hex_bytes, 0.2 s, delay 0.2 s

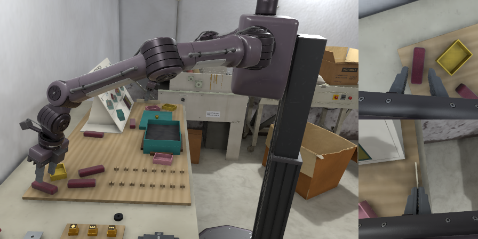R -164 554 1629, -30 95 1, 2 0 100, 1. L -382 519 749, -27 96 11, 37 0 93, 38. Base. Camera 592, 2 38 92, 100 -6 0

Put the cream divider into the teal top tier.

8497776B9800800800FF1803801803800800800A7F800800800
